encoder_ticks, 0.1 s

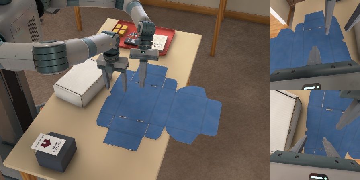R joints 112 17 -116 108 101 -66 -5, 557 -27 80, 7 0 -100, 100 0 7, 70. L joints 75 37 -77 97 95 -58 -36, 657 40 62, 11 -63 -76, -99 -4 -11, 0. Torso joints 588. Base. Camera 967 -1016 1106, -22 68 -70, 95 30 -1
3326,2236,726,3272,3200,1303,1988,70,2905,2470,1170,3155,3128,1386,1644,0,588,0,0,2048

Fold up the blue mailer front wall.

3326,2236,727,3272,3201,1303,1988,70,2885,2438,1145,3130,3101,1421,1644,0,588,0,0,2048
